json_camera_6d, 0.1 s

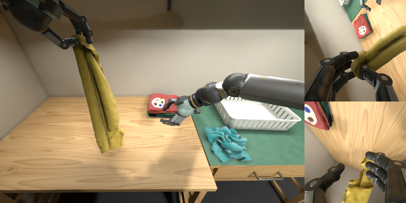R 65 63 619, -66 40 63, 7 87 -49, 43, tips 0 -31 145, 23 30 147, 0 30 147, -23 30 147. L -198 -177 369, 38 15 91, -48 88 5, 0, tips 0 4 142, 23 -3 144, 0 -12 147, -23 -3 144. Base. Head 2 36. Camera 623, 0 -81 -59
{"right": {"position": [0.065, 0.063, 0.619], "rotation": [0.749, 0.279, 0.601, 0.066, 0.871, -0.486], "gripper": 0.043, "thumb": [0.000, -0.031, 0.145], "index": [0.023, 0.030, 0.147], "middle": [0.000, 0.030, 0.147], "ring": [-0.023, 0.030, 0.147]}, "left": {"position": [-0.198, -0.177, 0.369], "rotation": [0.795, 0.456, -0.400, -0.477, 0.877, 0.054], "gripper": 0.000, "thumb": [0.000, 0.004, 0.142], "index": [0.023, -0.003, 0.144], "middle": [0.000, -0.012, 0.147], "ring": [-0.023, -0.003, 0.144]}, "base": [0.000, 0.000, 0.000], "head": [0.036, 0.629]}

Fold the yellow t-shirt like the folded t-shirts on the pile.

{"right": {"position": [0.065, 0.063, 0.619], "rotation": [0.749, 0.279, 0.601, 0.066, 0.871, -0.486], "gripper": 0.044, "thumb": [0.000, -0.032, 0.145], "index": [0.023, 0.029, 0.147], "middle": [0.000, 0.030, 0.147], "ring": [-0.023, 0.030, 0.147]}, "left": {"position": [-0.198, -0.177, 0.369], "rotation": [0.795, 0.457, -0.400, -0.477, 0.877, 0.054], "gripper": 0.000, "thumb": [0.000, -0.001, 0.140], "index": [0.023, -0.002, 0.144], "middle": [0.000, -0.003, 0.144], "ring": [-0.023, -0.002, 0.144]}, "base": [0.000, 0.000, 0.000], "head": [0.037, 0.631]}
